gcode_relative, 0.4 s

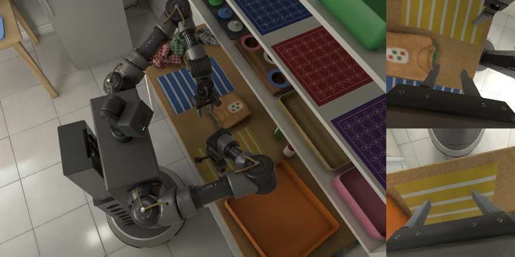R 394 -77 883, 6 1 -100, -20 98 0, 100. L 415 148 991, 2 -20 -98, -99 -17 1, 49. Base. Camera 129 -456 2175, 15 41 -90, 95 -30 2

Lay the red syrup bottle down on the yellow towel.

T1 G91 G1 X52.0 Y-13.0 Z25.1 A2.8 B-12.3 C1.9 S92.8
